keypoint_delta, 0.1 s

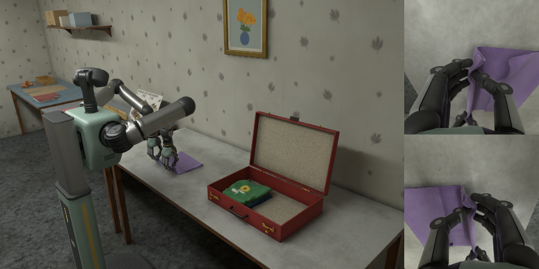R -239 896 1784, 2 100 5, -81 5 -59, 6, tips 0 -9 143, 23 7 145, 0 15 147, -23 7 145. L -345 895 1932, 7 100 0, 81 -5 58, 3, tips 0 9 143, 23 -7 144, 0 -12 146, -23 -8 145. Base. Camera 949, -2 36 93, 100 6 0

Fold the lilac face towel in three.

R515483510493500495504499503t500504498i500500499m500492497r500498499 L515483512493500494501499499t500495498i500501500m500505498r500501500
